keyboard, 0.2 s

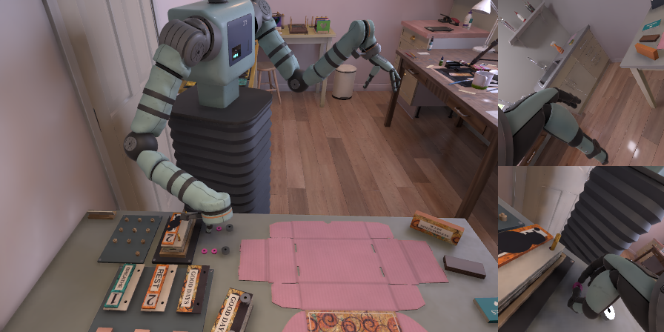R -140 690 680, -21 98 2, 6 -1 100, 5, tips 15 26 90, 16 49 92, 5 37 57. L 457 403 1066, 0 100 0, -92 0 40, 81, tips 13 10 103, 18 -89 104, 3 -90 105. Base. Camera 1519, -1 57 82, 100 3 0

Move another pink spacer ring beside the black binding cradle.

R> f5 x5 index 0 2 1 middle 0 0 -1
